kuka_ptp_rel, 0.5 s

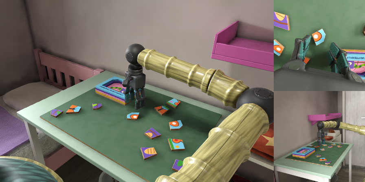R joints 106 52 84 103 -79 -94 -77, 735 -255 90, 1 0 -100, 78 62 1, 62. Torso joints 414. Camera -114 -228 619, 87 -4 -49, -3 -100 2

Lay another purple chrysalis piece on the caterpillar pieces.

PTP_REL {A1 3.41, A2 12.39, A3 0.16, A4 18.72, A5 1.98, A6 -1.37, A7 20.95}
